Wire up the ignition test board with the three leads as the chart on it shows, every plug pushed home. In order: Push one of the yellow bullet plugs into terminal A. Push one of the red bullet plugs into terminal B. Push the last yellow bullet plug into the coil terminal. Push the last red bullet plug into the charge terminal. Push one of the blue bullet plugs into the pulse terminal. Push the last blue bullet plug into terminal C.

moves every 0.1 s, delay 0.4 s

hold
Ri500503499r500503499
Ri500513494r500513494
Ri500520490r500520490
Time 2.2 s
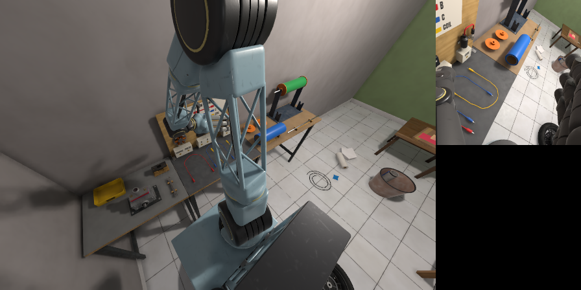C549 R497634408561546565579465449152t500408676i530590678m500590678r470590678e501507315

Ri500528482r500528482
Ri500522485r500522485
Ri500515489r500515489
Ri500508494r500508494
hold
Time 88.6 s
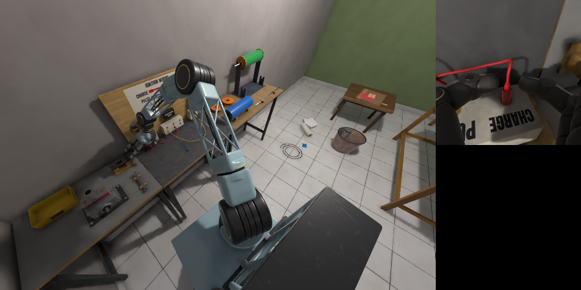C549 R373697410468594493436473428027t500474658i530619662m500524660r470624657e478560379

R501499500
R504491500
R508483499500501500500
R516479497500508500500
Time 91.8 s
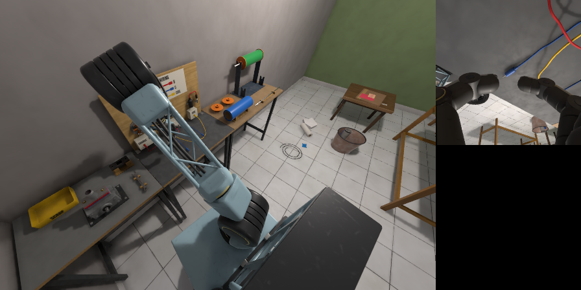C549 R427680412522598503506495600025t500475658i530625657m500523660r470625657e447537328

R523524507497528501500
R520526506498522501500
R515525504499514501500
R508516501500507501500
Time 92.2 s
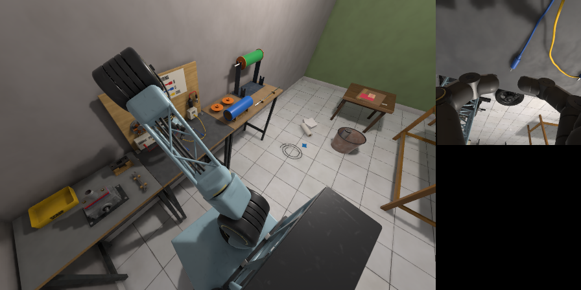C549 R435683415520598490547499588025t500475658i530625657m500523660r470625657e446541334

R503506500500503501500
R500500500
hold
hold
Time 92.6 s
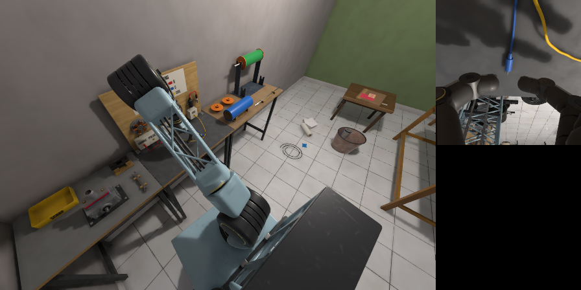C549 R442693417515597483570502572025t500475658i530625657m500523660r470625657e446547343

R500508500
R500519500
R500527501
R499526501
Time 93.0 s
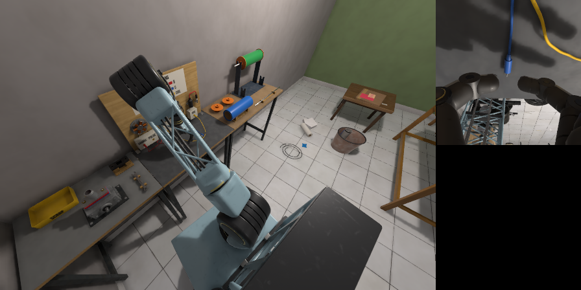C549 R443694417514597482571503571025t500475658i530625657m500523660r470625657e446548344

R500521500
R500516499
R500509500
Ri500497503
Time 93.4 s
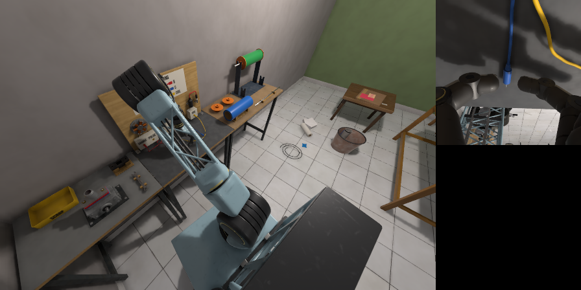C549 R443702417514597482570503571025t500475658i530625657m500523660r470625657e444552347

R501506500t500499501m500501501
Rt500501500i500496504m500498500r500499501
Rt500503499i500493507m500494498r500496503
Rt500509497m500485494r500494505
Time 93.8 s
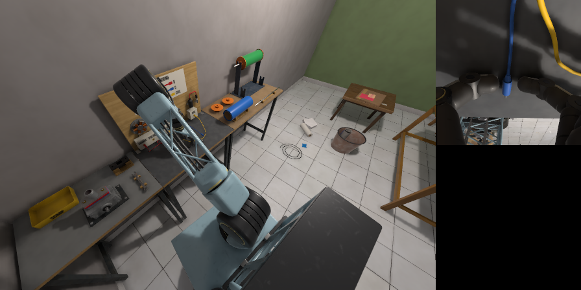C549 R442706417515598484571501571024t500476657i530627654m500522659r470625657e442555349

Rt500515493i500491508m500477487r500493506
R501504499497500501500t500518492i500489509m500475486r500492506
Rt500516493i500489510r500492506
R500504499t500517491i500488510m500479488r500492506
Rt500518491i500488510m500477487r500492505
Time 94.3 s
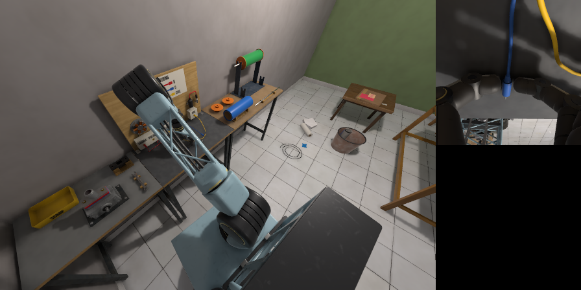C549 R442706417515598485571500571010t500480655i530626655m500514655r470620661e442555348

R500502498i500490508m500475485r500492505
R500497498i500491508m500474483
R500492498m500473481r500493504
R500487498r500493504
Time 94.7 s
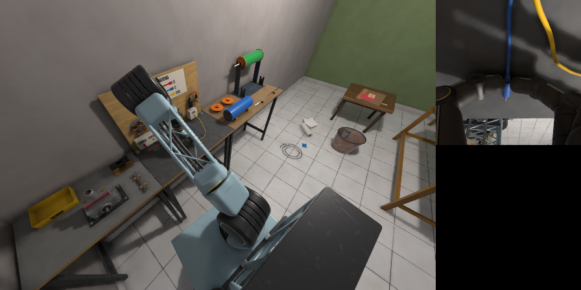C549 R442706418516598486571499571006t500484655i530624657m500513657r470612668e441555348

R500482499i500492506r500494503
R500479500t500513492i500492506m500476483r500495503
R500485500t500509495i500492506m500481487r500494503
R500493500t500506497i500492505m500486491r500493503
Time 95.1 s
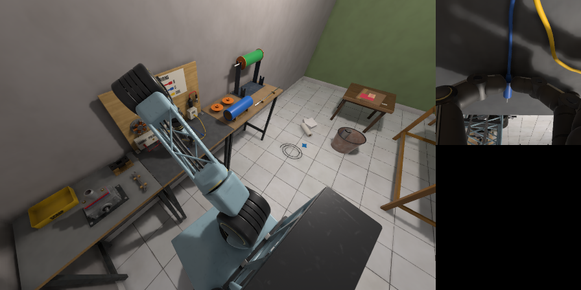C549 R443704417515598484571500571005t500485656i530619662m500513659r470604672e442554347

Rt500505498m500488492r500497501
Ri500498501r500498500
hold
hold
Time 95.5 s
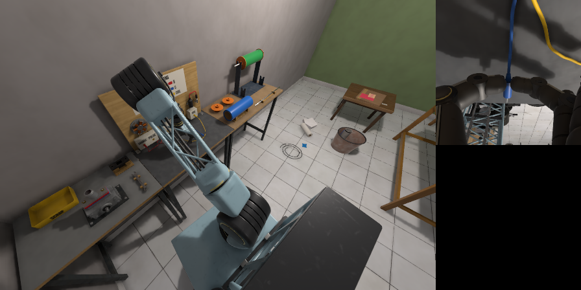C549 R442697417514597483571502571005t500485656i530610669m500513659r470597676e445550346

R498496500500496500500
R496491500501490500500
R493485499502483500500
R490482499502476500500t500506497i500506496m500486491r500501500
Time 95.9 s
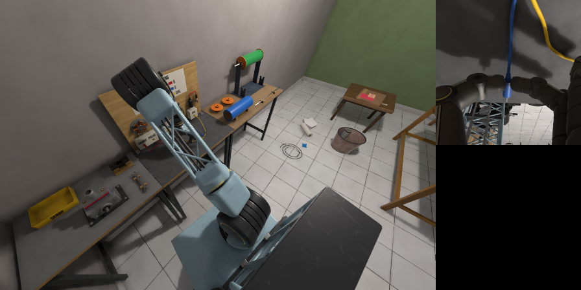C549 R443697417514597483571502571005t500484657i530601674m500513659r470594677e445550346

R488480499503472499500t500508496m500483488
R488481500504471499500t500510495m500481486
R487483500505471500500t500512493m500478483e502484480
R487486499505471501500t500513492m500476481e504485481
